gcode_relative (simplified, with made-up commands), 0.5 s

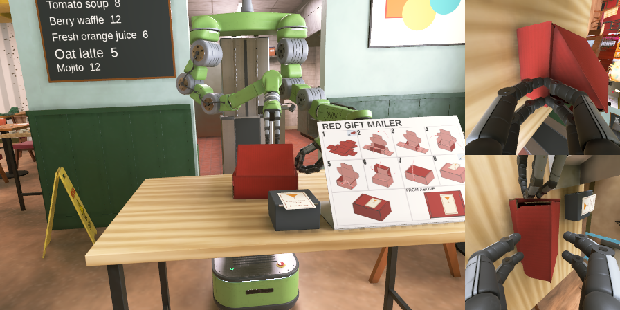R 425 29 185, 55 -12 -83, 81 -17 56, 68, tips 18 -42 146, 18 42 146, -18 42 147, -18 -42 146. L 486 118 83, -16 -76 -63, -14 -62 77, 0, tips 18 7 147, 18 -5 146, -18 -2 144, -18 11 148. Base. Camera 1498 -201 368, -97 7 -22, 8 100 -4

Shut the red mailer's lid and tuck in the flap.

T1 G91 G1 X11.2 Y-2.8 Z-43.0 A-2.0 B-8.8 C0.3 S69.7
T1 M100 (thumb) 0.0 4.9 0.0
T1 M100 (index) 0.0 -3.3 0.1
T1 M100 (middle) 0.0 -3.4 0.1
T1 M100 (ring) 0.0 3.3 0.1
T2 G91 G1 X0.0 Y0.0 Z0.0 A0.0 B0.0 C0.0 S0.2
